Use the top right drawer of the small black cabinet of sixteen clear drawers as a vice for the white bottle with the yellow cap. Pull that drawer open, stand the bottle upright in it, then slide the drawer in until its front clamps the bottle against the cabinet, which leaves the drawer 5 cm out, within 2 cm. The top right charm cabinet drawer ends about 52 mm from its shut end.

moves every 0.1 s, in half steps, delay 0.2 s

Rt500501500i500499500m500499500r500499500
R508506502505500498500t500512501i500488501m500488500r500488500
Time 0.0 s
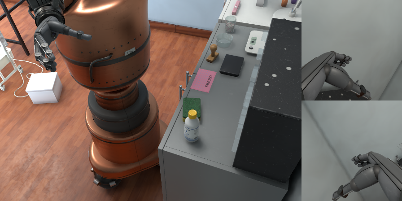C548 R453587365582514444446488417081t513490603i518589604m503590605r489590602e409515425 L579573445458514410413521544081t513510603i518411604m503411605r489410602e528517507

R522514504512498494500t500511501i500486501
R539524506519498489500t500514500i500487500m500488500r500489500
R555536507528498484500t500512500i500489500m500488500r500489500
R563542508533496483500t500513500i500488500m500488500r500488500
R565542509533496483500t500514500i500488500m500488500r500488500
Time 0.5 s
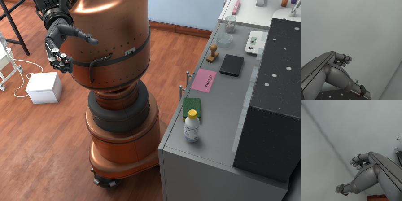C548 R461592366584515448446504416055t513505604i518572605m503575605r490575602e412516424 L579573445458514410413521544081t513510603i518411604m503411605r489410602e528517507

R564542511532496484500t500512500i500489500m500488500r500488500
R564542511532496484500t500505500i500497500m500498500r500493500
R565542509535496483500t501517496i500490498m500495499r500494500
R563542508535496483500t500502499i500497499m500498499
R563542508533496483500t501514496i500490498m500493499
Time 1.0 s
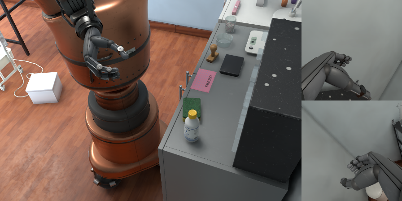C548 R477603369588516455452534419029t513519604i518560605m503562605r490560602e418520422 L579573445458514410413521544081t513510603i518411604m503411605r489410602e528517507

R562542510532496484500t500494502i500503501m500500501
R564542511532496484500t501506499i500497500m500498500
R565542509533496483500t499492502i500505501m500500501e526530479
R563542508533496483500e522534477
R562542510533496483500
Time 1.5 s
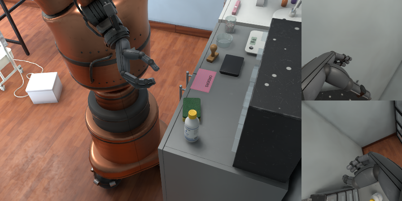C548 R495615372592515463462565434015t513528603i518554605m503558605r490558602e424527416 L579573445458514410413521544081t513510603i518411604m503411605r489410602e528517507

R564544511533496483500
R563544508533496483500
R563544508532496484500
R565542509532496484500
R564542511533496483500
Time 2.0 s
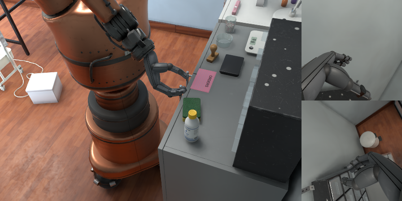C548 R512627374595510470477587457023t512521604i518557605m503557606r490558602e429538408 L579573445458514410413521544081t513510603i518411604m503411605r489410602e528517507

R562544510533496483500
R562544510533496483500
R564542511533496483500
R556536509529496485500
R543528508521498488500
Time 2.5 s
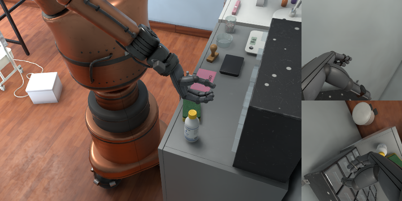C548 R530638377597504475493599486023t512521604i518557605m503557606r490558602e432557400 L579573445458514410413521544081t513510603i518411604m503411605r489410602e528517507

R525518503512498493500
hold
hold
R499498502500500500500
hold
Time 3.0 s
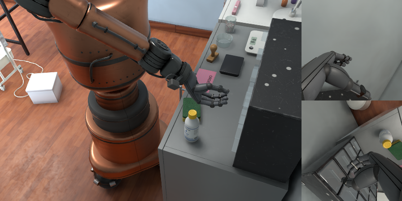C548 R538644378597500478500600500023t512521604i518557605m503557606r490558602e434571397 L579573445458514410413521544081t513510603i518411604m503411605r489410602e528517507

R504500500
R514502498
R527504495500498500500
R540506495
R544506492500498500500
R537504492
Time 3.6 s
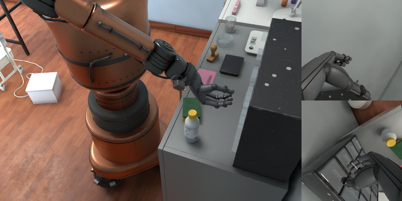C548 R543644377598500478500600500023t512521604i518557605m503557606r490558602e439573399 L579573445458514410413521544081t513510603i518411604m503411605r489410602e528517507

R527500491t500505500i500496500m500494499r500494500
R520500492
R517498493i500496500m500494499r500494500
Rt500504500i500496500m500495500r500494500
Rt500503500i500496500r500494500
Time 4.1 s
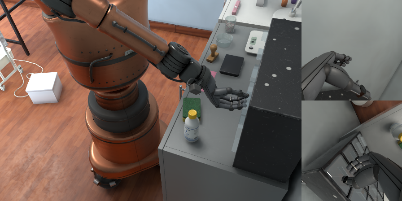C548 R551645375598500479500600500014t512526604i518554605m503552605r490552602e446576403 L579573445458514410413521544081t513510603i518411604m503411605r489410602e528517507

R500498500t500504500i500496500m500496500r500494500
Rt500504500i500495500m500495500r500494500
Rt500504500i500496500
Rt500504500i500495500m500495500
Rt500499500i500495500
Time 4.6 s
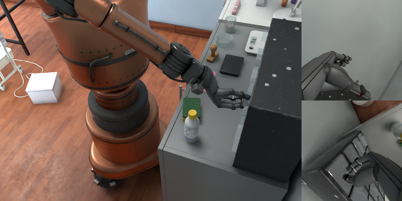C548 R551645375598500479500600500005t512530604i518548605m503546605r489544603e446576403 L579573445458514410413521544081t513510603i518411604m503411605r489410602e528517507

Rt500501500m500499500r500498499
Rt502517494i499493497m500496498r501496498
Rt504531484i499487492m501492495r501495497
R497500501t506538476i499482489m501489493r501494497
R489500504t506536477
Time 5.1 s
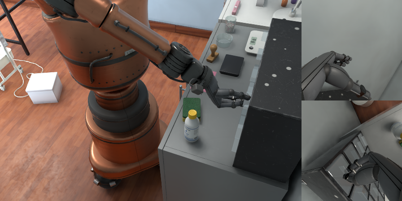C548 R551645375598500479500600500000t513532604i516543605m503543605r490543602e446576403 L579573445458514410413521544081t513510603i518411604m503411605r489410602e528517507

R480500510m500488493
R465502517
R454502522 L497498501
R441500525
R435500528
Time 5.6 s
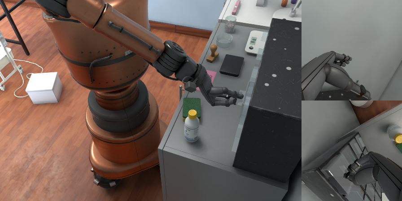C548 R545645378598500479500600499000t513533604i517542604m505543605r489543602e440573400 L579573445458514410413521544081t513510603i518411604m503411605r489410602e528517507

R435502528e444484477
R440502527
R456502521
R473500514
R488500507
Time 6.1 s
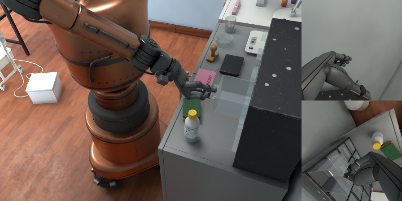C548 R530645384598500479500600499000t513533604i517542604m505543605r489543602e429570395 L579573446458514410413521544081t513510603i518411604m503411605r489410602e528517507

hold
hold
R499502502502498501500t503526487i500488494m499491495r501495498
Rt501508498i500496499m499497499r500499499
R499502502500498500500t500499500i500501500m500501500r500501500
R496500503t500497500i500504500m501504500r500504500
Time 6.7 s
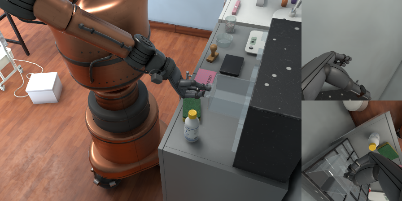C548 R528645385598500480500600500000t513533604i516543604m505543605r489543602e425570394 L579573445458514410413521544081t513510603i518411604m503411605r489410602e528517507

R485502508t500496499i500506500m501507500r499507501
R470504512499498502500t499483499i501519500m501521501r500519500
R471504510492492507500t500469498i501524501m501528500r500529500
R479504506482488514500t500470499i501529501m500524500r501526500
R487506505478484518500t500482500i501520501
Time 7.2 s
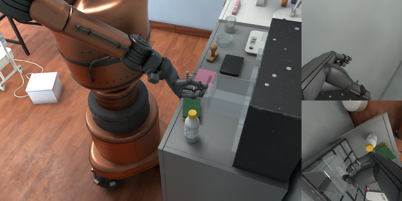C548 R524646387598501482498600499022t513521604i517555605m506557606r489556603e422568393 L579573446458514410413521544081t513510603i518411604m503411605r489410602e528517507

R488508503475482519500t500494500m498509500r501509499
R486510502474480521500m498506500r500505499
R486510502474480521500t500501500
R487510505474480521500
R487510505474482521500
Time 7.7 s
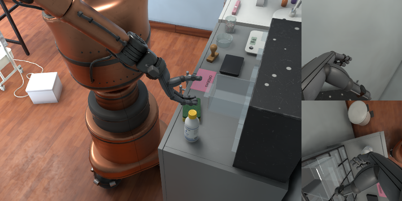C548 R519649389599516496484595475069t513498604i518579606m504579606r490580602e430558398 L579573445458514410413521544081t513510603i518411604m503411605r489410602e528517507

R488510503476482522500
R489512504476482522500
R490512502474482521500
R492512503474480521500
R492514503474480521500
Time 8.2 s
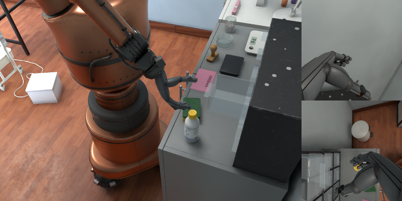C548 R516653390593536508473582450069t513498604i518579606m504580606r489581602e441551407 L579573446458514410413521544081t513510603i518411604m503411605r489410602e528517507

R492514503474482521500
R494514504474482521500
R496514503475482519500
R496516503474482521500e552502554
R496516503476482522500e553506559
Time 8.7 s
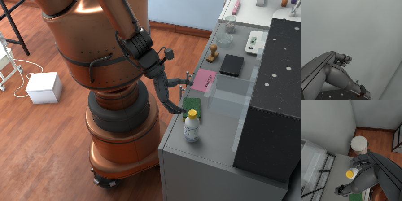C548 R514657391582555513470561427069t513498604i518579606m504580606r489581602e453549419 L579573446458514410413521544081t513510603i518411604m503411605r489410602e528517507

R496516503476480522500e549510559
R497518501474480521500
R499518502474482521500
R499516502474482521500
R498516504475482519500
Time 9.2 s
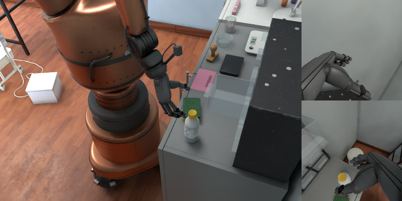C548 R512662391569572512475539411069t513498604i518579606m504580606r489581602e464551431 L579573446458514410413520544081t513510603i518411604m503411605r489410602e528517507

R498518504475482519500
R498518504474482521500
R498516504474482521500
R498514504479484516500
R499510502486488511500
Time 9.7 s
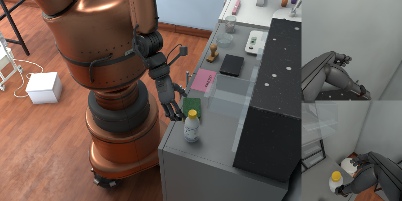C548 R511668392550586502488510401069t513498604i518579606m504580606r489581602e476561452 L579573445458514410413521544081t513510603i518411604m503411605r489410602e528517507

R498506499492494507500
hold
hold
hold
R506516501
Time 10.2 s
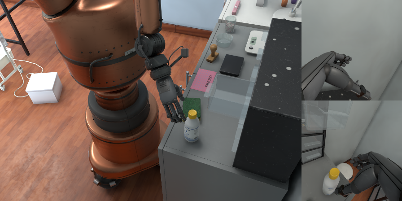C548 R511670392543590498495500400069t513498604i518579606m504580606r489581602e478565457 L579573445458514410413521544081t513510603i518411604m503411605r489410602e528517507

R513534500
R521550499
R525558499t500505501i500497500m499496500r500495500
R525556499t500505501
R522546500t500510500i500492500m500490500r500490500
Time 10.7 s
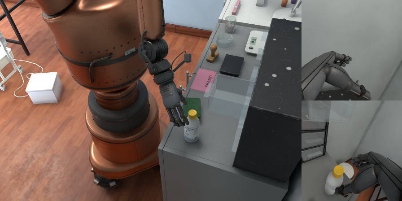C548 R514679392543590498495500400069t513498604i518579606m504580606r489581602e480576457 L579573446458514410413521544081t513510603i518411604m503411605r489410602e528517507

R518538500t500510500i500490500m500488500r500488500
R513532500t500509500i500490500m500488500r500488500
R509518500t500510500i500490500m500488500r500488500
Rt500505500i500488500m500487500r500488500
Rt500497499i500487499m500500499r500490500
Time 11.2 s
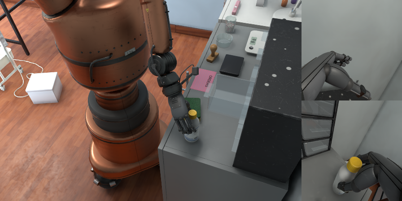C548 R519689392543590498495500400045t513510605i518568606m503567606r489567602e480587458 L579573446458514410413521544081t513510603i518411604m503411605r489410602e528517507

Rt500507499i500497499m500498498r500499500
Rt501520497i500497498m500498498r500503500
Ri500499499m500496499
Rt500519497i499493498m500493499r500497499
Ri499490498m501491498
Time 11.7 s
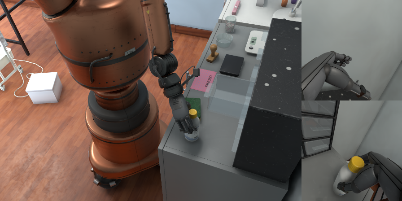C548 R520690392543590498495500400040t513509605i518562606m503563605r489558602e480588459 L579573446458514410413521544081t513510603i518411604m503411605r489410602e528517507

Rt500516498r501496499
hold
hold
hold
hold
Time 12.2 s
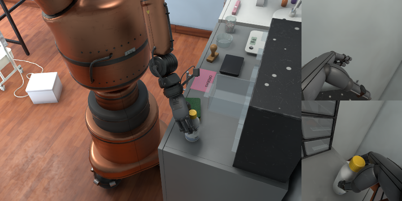C548 R520690392543590498495500400039t514511605i517562605m503563605r490557602e480588459 L579573446458514410413521544081t513510603i518411604m503411605r489410602e528517507

hold
Rt499518497i500492499r500498500
hold
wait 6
R498480499
R498456499500502500500
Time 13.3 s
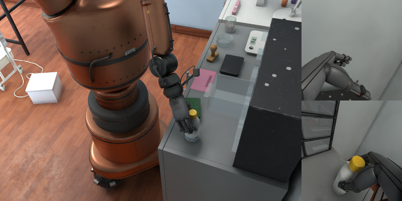C548 R520690392543590498495500400039t513510605i518562606m504563605r490557602e480588459 L579573446458514410413521544081t513510603i518411604m503411605r489410602e528517507

R498428499501504498500t500519497r500497499
R495408497500504500500t500520497i499491498m500492498
R496396498500506500500t500523496i499490498m500491498r500496499
R496396500500506500500t500525495i500489498
R497396501500506500500
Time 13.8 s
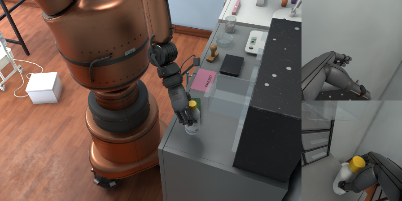C548 R519676391544590497492500400039t513511605i518562606m503563605r489557602e480574459 L579573445458514410413521544081t513510603i518411604m503411605r489410602e528517507

R500396500500506500500i500489497m501490497
R500396500500506500500
R500396500500506500500
R499396502
R499396502500504500500
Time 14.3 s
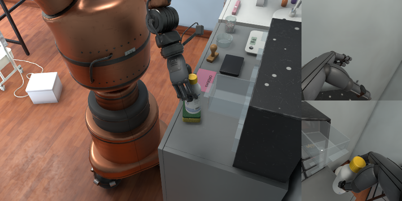C548 R519645391543590494486500401038t513511605i518561605m504563605r489557602e474549468 L579573445458514410413521544081t513510603i518411604m503411605r489410602e528517507

R500398500500506500500
R500402500500506500500
R500420500500504500500e477466520
R500444500e482476509
R500472500500502500500e491488505
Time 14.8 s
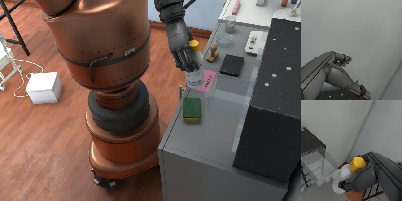C548 R519620391543590492482500402038t513511605i518561605m504563605r489557602e468538475 L579573446458514410413521544081t513510603i518411604m503411605r489410602e528517507

hold
R500498500
hold
R503498499
R517498493499500502500
